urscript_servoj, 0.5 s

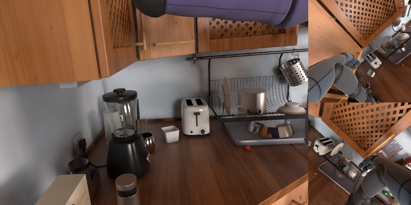R joints 107 10 -73 102 -108 107 -94, 414 13 571, 0 0 -100, 100 0 0, 83, tips 17 -11 104, 26 92 107, 7 92 107. L joints 10 95 31 109 95 -92 21, 356 473 612, 0 0 -100, -100 0 0, 83, tips 17 11 104, 26 -92 107, 7 -92 107. Torso joints 612. Camera -419 544 512, 96 9 -26, 7 -99 -8
servoj([1.8601, 0.1767, -1.2692, 1.7777, -1.8863, 1.8599, -1.6413]) # right
rq_move(0) # right
set_thumb([0.017, -0.011, 0.104]) # right
set_index([0.026, 0.092, 0.107]) # right
set_middle([0.007, 0.092, 0.107]) # right
servoj([0.1721, 1.6568, 0.5452, 1.8943, 1.6630, -1.6070, 0.3670]) # left
rq_move(0) # left
set_thumb([0.017, 0.011, 0.104]) # left
set_index([0.026, -0.092, 0.107]) # left
set_middle([0.007, -0.092, 0.107]) # left
set_torso([0.612])

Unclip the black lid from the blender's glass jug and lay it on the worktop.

servoj([1.8601, 0.1752, -1.2701, 1.7744, -1.8863, 1.8597, -1.6433]) # right
servoj([0.2202, 1.4846, 0.5691, 1.9703, 1.5105, -1.6864, 0.4362]) # left
rq_move(36) # left
set_thumb([0.017, 0.001, 0.106]) # left
set_index([0.026, -0.085, 0.107]) # left
set_middle([0.007, -0.085, 0.107]) # left
